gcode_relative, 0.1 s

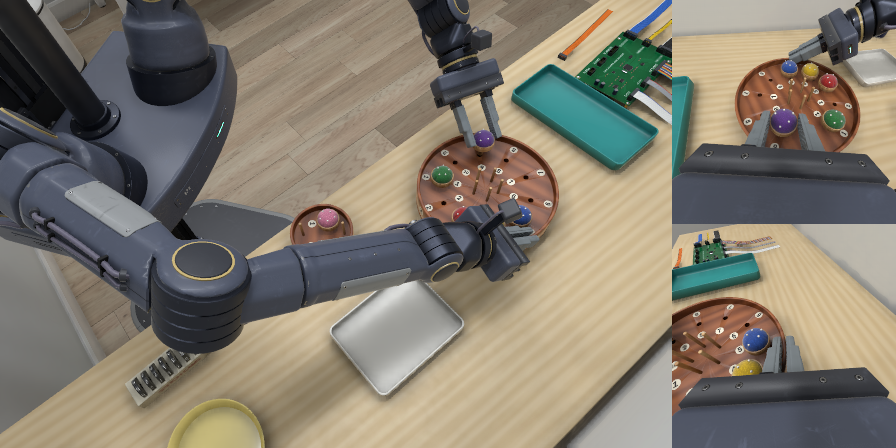R 737 1 47, 64 54 -55, 65 -76 0, 6. L 637 169 77, 49 -67 -56, -81 -59 0, 38. Camera 611 -417 760, -22 45 -87, 95 29 -10

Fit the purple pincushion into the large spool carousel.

T1 G91 G1 X0.0 Y0.0 Z0.0 A0.0 B0.0 C0.0 S0.0
T2 G91 G1 X-0.1 Y-0.2 Z-2.1 A0.0 B0.0 C0.0 S29.0
